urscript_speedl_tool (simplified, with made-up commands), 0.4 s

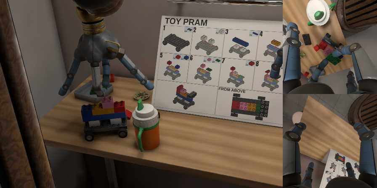R 365 495 880, 0 100 0, -78 0 62, 195, tips 0 -110 179, 109 0 179, 0 109 179, -109 0 179. L -164 570 1078, 1 100 0, -9 0 -100, 25, tips 0 23 162, 131 0 170, 0 -22 162, -125 0 173. Base. Camera 716, -5 48 88, 99 10 0

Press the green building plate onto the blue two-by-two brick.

right: speedl(in_tool([0.000, 0.000, 0.000, 0.00, 0.00, 0.00]), a=5)
right: rq_move(0)
right: set_thumb([0.000, 0.000, 0.000])
right: set_index([0.000, 0.000, 0.000])
right: set_middle([0.000, 0.000, 0.000])
right: set_ring([0.000, 0.000, 0.000])
left: speedl(in_tool([-0.108, -0.003, 0.079, 0.02, 0.00, -0.25]), a=5)
left: rq_move(242)
left: set_thumb([0.000, 0.000, 0.000])
left: set_index([0.000, 0.000, 0.000])
left: set_middle([0.000, 0.000, 0.000])
left: set_ring([0.000, 0.000, 0.000])
set_base([0.000, 0.000, 0.000])
